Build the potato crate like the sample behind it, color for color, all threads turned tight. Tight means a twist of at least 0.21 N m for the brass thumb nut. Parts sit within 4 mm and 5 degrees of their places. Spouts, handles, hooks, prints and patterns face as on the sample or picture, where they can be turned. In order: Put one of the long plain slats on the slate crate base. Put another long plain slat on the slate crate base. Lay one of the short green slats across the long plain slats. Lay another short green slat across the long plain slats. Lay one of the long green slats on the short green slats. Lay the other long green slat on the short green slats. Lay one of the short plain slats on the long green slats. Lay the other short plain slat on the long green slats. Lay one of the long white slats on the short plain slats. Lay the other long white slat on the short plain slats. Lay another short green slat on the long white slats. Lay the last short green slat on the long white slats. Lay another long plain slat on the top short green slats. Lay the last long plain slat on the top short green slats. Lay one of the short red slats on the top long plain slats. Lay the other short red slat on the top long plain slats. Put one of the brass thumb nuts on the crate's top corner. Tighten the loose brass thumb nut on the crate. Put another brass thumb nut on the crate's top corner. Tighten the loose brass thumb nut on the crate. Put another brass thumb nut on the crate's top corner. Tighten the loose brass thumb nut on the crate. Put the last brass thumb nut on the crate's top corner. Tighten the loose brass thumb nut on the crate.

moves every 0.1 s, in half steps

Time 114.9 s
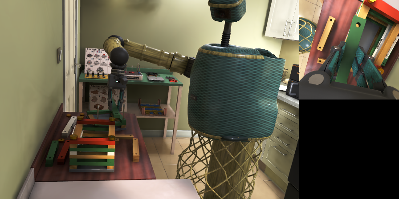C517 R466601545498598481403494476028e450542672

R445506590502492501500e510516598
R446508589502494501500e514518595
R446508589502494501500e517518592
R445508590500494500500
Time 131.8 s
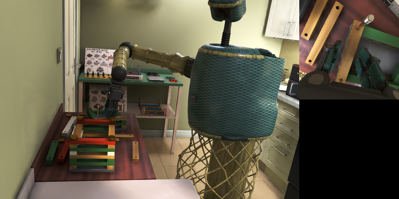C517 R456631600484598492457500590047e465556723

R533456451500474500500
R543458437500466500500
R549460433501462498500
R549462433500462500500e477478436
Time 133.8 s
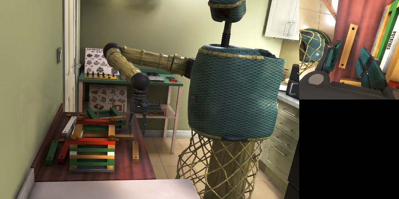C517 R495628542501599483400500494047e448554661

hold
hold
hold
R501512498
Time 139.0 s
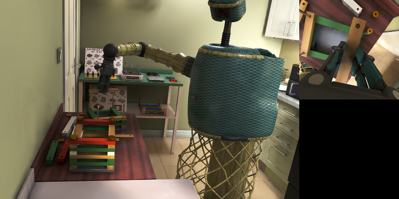C517 R438607641485599492458501591027e492556757

R493500512
R495500507502502501500
hold
hold
hold
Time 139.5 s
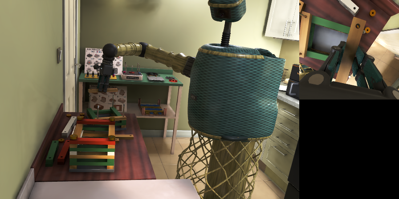C517 R437607643484599494460500592027e493556757

R496502511
R491506524
R487512529
R488518527
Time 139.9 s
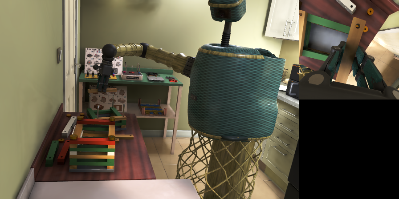C517 R435609647484599493460500591027e495557760

R492522516
R499522504
R501518498
R501514498
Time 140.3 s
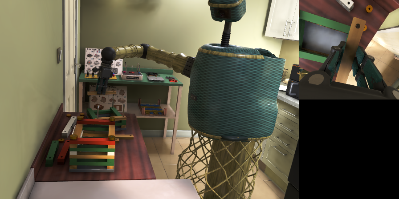C517 R434613650484599494460500591027e497559761

R503508499
hold
R501498498
hold
hold
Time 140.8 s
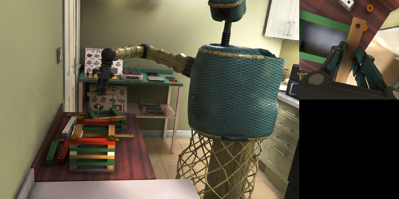C517 R434615650484599494460500591027e497559761

hold
R497502501497500497500
R497506501495500492500
R499518502
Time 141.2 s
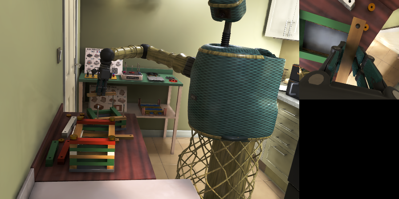C517 R433616650488599491460503591027e497559761

R500530500
R503542499502500505500
R505550498505500508500
R503556497
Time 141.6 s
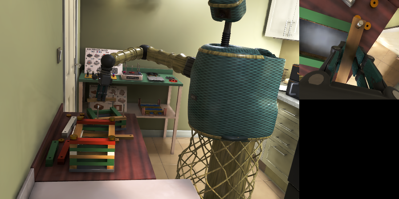C517 R434626650485599493460500591027e497561761

R501558498e496518499
R502548501499500502500
R502532501
R501518498
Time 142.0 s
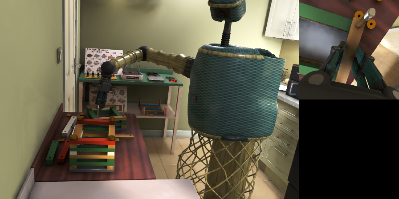C517 R434635650484598493460500591027e496564761

R501512498
hold
hold
hold
hold
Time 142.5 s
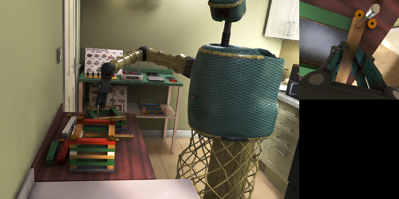C517 R434636650484598493460500592027e496564761

R501500498500500500519
hold
hold
hold
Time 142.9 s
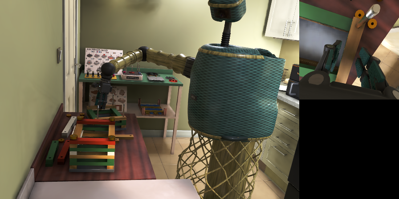C517 R434637650484598493460500592047e496564761

R501496498
R503484499
R501468498
R499446497
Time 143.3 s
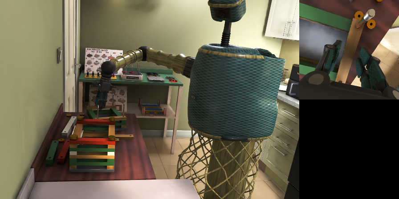C517 R434633650484598493460500592047e496563761

R498426493500498500500
R494412483500490500500
R486410469500482500500
R476434450503474499500
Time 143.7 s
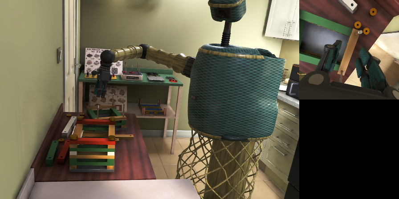C517 R432615646484598491453500588047e494558759

R468464437503466499500e449484453
R463486433500464500500
R467500434500464500500
R469506435499462502500
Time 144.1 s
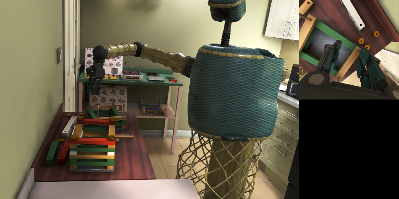C517 R424611632488599489432500573047e483555748

R469510435499462502500
R467514434500464500500
R467516434500464500500
R469520435499462502500
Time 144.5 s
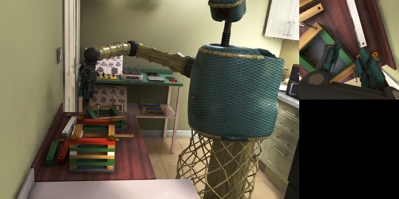C517 R417614618492599486414500551047e473553735

R468520437499462502500
R468522437497462501500
R469524435498464499500e463516439
R468524437499464502500
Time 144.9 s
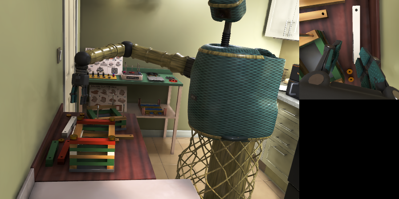C517 R409618604497599483403501524047e464555722

R471524440499466502500
R475520448499470502500
R479516458499476502500
R485512471499484502500
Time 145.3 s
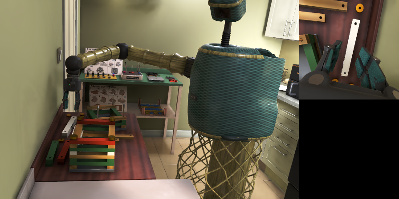C517 R403623593500599483400500501047e458557710

R492508482500490500500
R496504488500492500500
R498502493
R499500497
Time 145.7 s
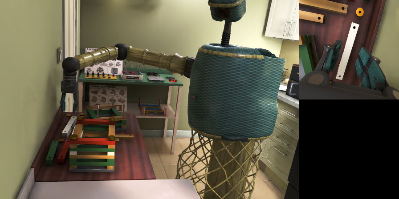C517 R402625590501599483400500494047e456557706

hold
hold
hold
R501512496
R500530494
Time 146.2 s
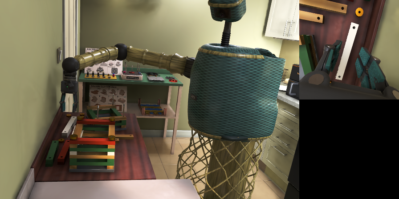C517 R401625590501598483400500495047e456558706

R501552492
R500568489
R501572492e495534490
R502564494e496534494
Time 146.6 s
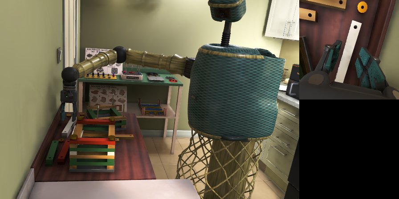C517 R401639588501599483400500495047e455563703

R501548498
R501530498
R503524499
R500510500
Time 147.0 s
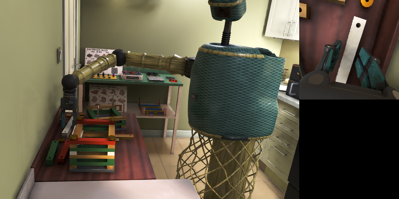C517 R401648588501599483400500494047e455567703

R500504500
hold
R501498498500500500460
R500498500500500500460
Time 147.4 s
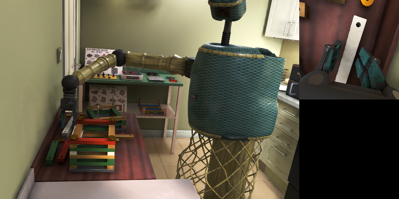C517 R401648588501598483400500494045e455567703

R502500501500500500460
R502500501500500500473
hold
hold
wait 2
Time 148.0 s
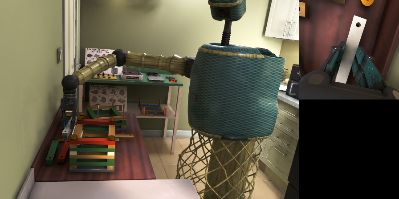C517 R401648588501598483400500494028e455567703

R501486498
R504470501
R514452509500494500500
R526440521500488500500
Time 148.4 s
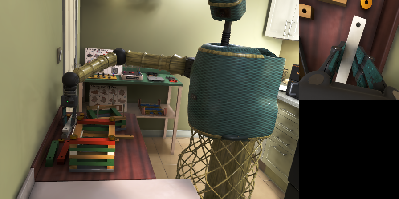C517 R402643589501598483400500493028e455565705

R538428529500484500500
R546422536500482500500
R551418540501480498500
R553416541503478499500e524478550
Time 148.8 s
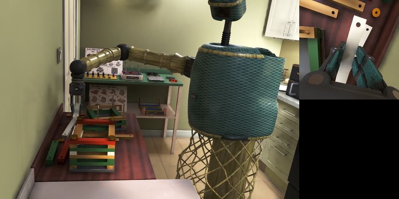C517 R412626596503598482402499480028e460558715

R551418540503478499500e525480548
R550426538501480498500
R543440533501482498500
R536456529501486498500
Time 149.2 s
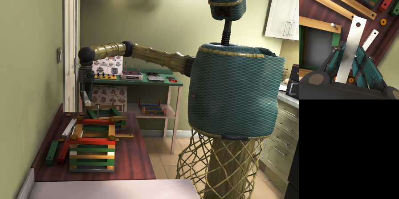C517 R423610605505598483406499465028e466553725

R528476521501490498500
R522490515501494498500
R515496510503496499500
R510498508
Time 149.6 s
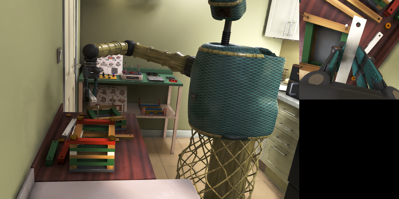C517 R427607608507598484408500460028e469552729

hold
hold
hold
R512504502e505510508
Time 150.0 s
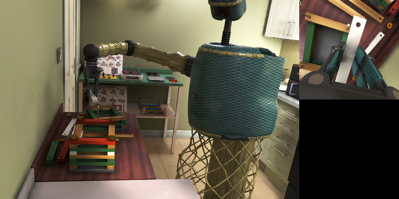C517 R428607609507599484408500460028e469552729

R522508508
R522514508
R517518506
R510524502
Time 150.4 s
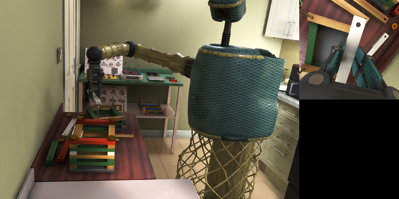C517 R432610611507599484408500460028e471554732

R504522500
R502516501
R500512500
hold
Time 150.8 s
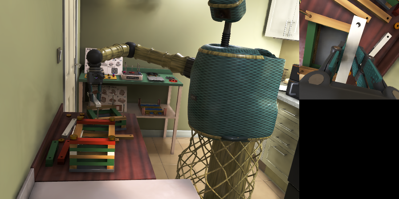C517 R432614611507599484408501460028e471556732

hold
hold
R505502498502498507500
R507506498502498511500
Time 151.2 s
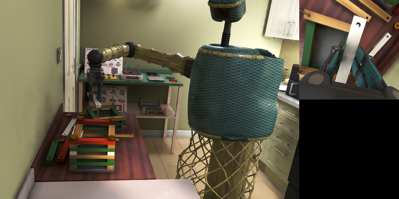C517 R433615611504599485409498459028e471556732

R505516498
R503526499
R500538500500500494500
R498544499499500491500
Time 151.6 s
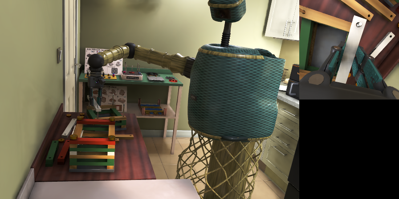C517 R433622611505599485409499459028e471557733

R498546499498500493500
R500544500e499522502
R502534501
R500524500
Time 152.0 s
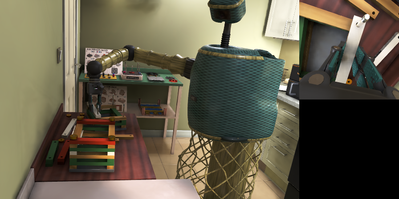C517 R433630611507599484409500459028e470561732

R501514498
R501510498
hold
hold
hold
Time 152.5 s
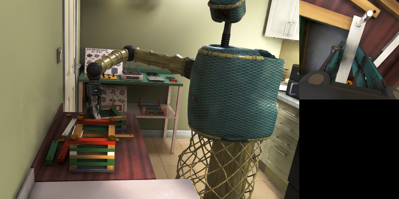C517 R432632611507599484409500459028e470562732

hold
R503500499500500500518
hold
hold
hold
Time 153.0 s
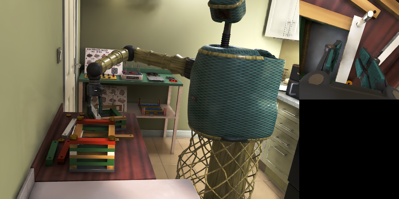C517 R433632611507599484409500459046e470562732

R500492500
R500478500
R492464493500504500500
R477456481500508500500
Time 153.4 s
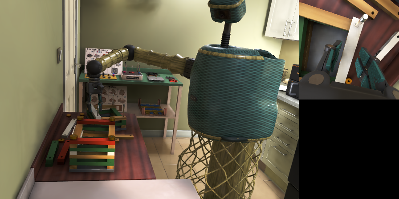C517 R432629611507598484408500460046e470560732

R455468466500516500500
R433494451500522500500
R418512444500526500500e462506435
R417518443500528500500
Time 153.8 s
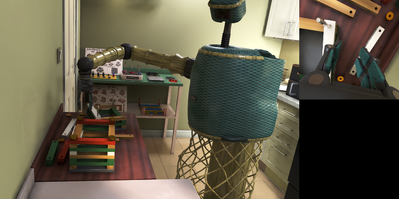C517 R418625601505598483403501475046e463559721

R427516449499526502500
R443512457499520502500
R459508468499516502500
R472506479501512503500
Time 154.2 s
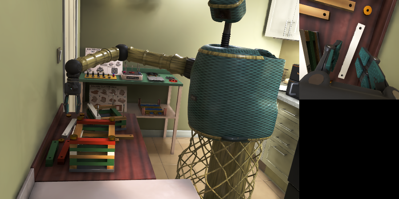C517 R404628592502598483400501491046e457559709

R481504489
R488502491499504502500
R494500493
hold
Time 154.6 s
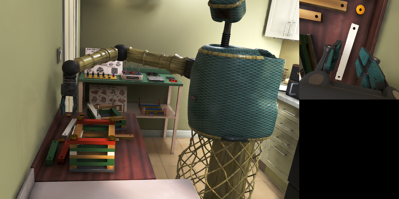C517 R401629590501599483400500495046e456559706

hold
hold
R501514498
R501530498
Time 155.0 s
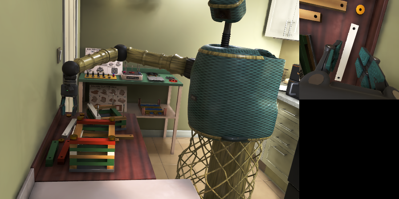C517 R401631590501598483400500495046e456559706

R500552496500502500500
R500566494
R502572494500502500500e495534490
R501566496e496534494
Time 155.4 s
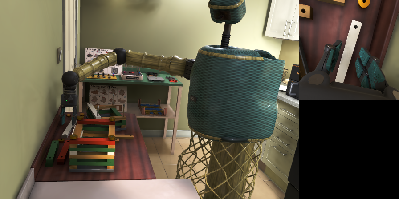C517 R401645589501599483400500496046e455565704

R501550498
R501530498
R504524500
R500510500
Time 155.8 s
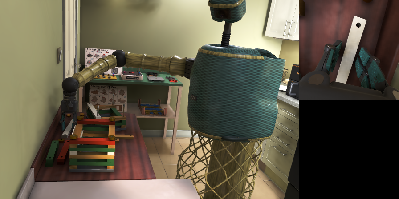C517 R401652589501599483400500496046e455569703

hold
R500500500
R501498498500500500460
R501500498500500500460
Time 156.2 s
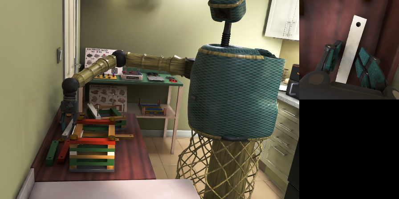C517 R401652589501598483400500496046e455569703

R500500500500500500460
R502498501500500500468
hold
hold
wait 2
